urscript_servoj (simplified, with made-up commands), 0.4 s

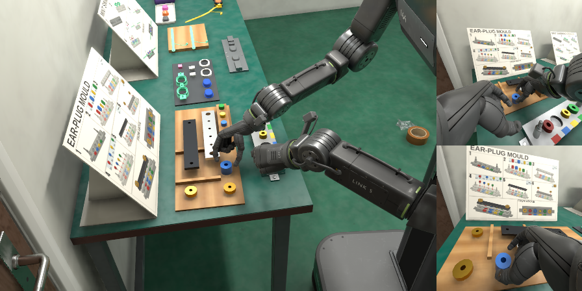R joints 11 13 -38 88 -8 -46 82, 520 -35 42, 22 50 -84, 92 -40 0, 27, tips 13 12 105, 12 66 105, 6 37 63, -9 34 55, -18 33 50. L joints 1 29 -36 114 24 -43 56, 420 32 113, -2 -66 -76, -100 2 1, 18, tips 12 -18 104, 13 -61 106, 5 -36 62, -9 -34 55, -18 -33 50. Torso joints 852. Base. Camera 494 777 812, 4 -75 -66, -100 1 -7
right: servoj([0.1887, 0.2256, -0.6696, 1.5369, -0.1443, -0.8045, 1.4308])
right: rq_move(170)
right: set_thumb([0.013, 0.012, 0.105])
right: set_index([0.012, 0.066, 0.105])
right: set_middle([0.006, 0.037, 0.063])
right: set_ring([-0.009, 0.034, 0.055])
right: set_little([-0.018, 0.033, 0.050])
left: servoj([0.0235, 0.5136, -0.6341, 1.9867, 0.4175, -0.7558, 0.9770])
left: rq_move(197)
left: set_thumb([0.012, -0.018, 0.104])
left: set_index([0.013, -0.061, 0.106])
left: set_middle([0.005, -0.036, 0.062])
left: set_ring([-0.009, -0.034, 0.055])
left: set_little([-0.018, -0.033, 0.050])
set_torso([0.852])
set_base([0.000, 0.000, 0.0000])

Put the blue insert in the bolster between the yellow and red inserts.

right: servoj([0.2015, 0.2191, -0.6896, 1.4891, -0.1631, -0.7733, 1.4622])
right: set_middle([0.006, 0.037, 0.062])
right: set_little([-0.018, 0.033, 0.049])
left: servoj([0.0235, 0.5139, -0.6344, 1.9858, 0.4183, -0.7544, 0.9765])
left: set_thumb([0.012, -0.017, 0.104])
left: set_index([0.013, -0.061, 0.105])
left: set_middle([0.005, -0.036, 0.063])
left: set_little([-0.018, -0.033, 0.049])
